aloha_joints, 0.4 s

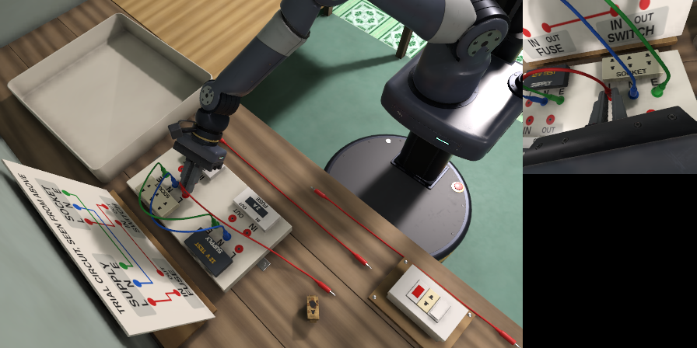R joints 34 65 69 75 30 -105, 666 -275 53, 71 10 -70, 15 -99 1, 9. Torso joints 527. Camera 827 196 853, -33 -39 -86, -70 71 -6
[0.587, 1.131, 1.207, 1.301, 0.518, -1.830, 0.09, 0.527]

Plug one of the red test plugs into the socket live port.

[0.584, 1.161, 1.194, 1.311, 0.513, -1.841, 0.00, 0.526]
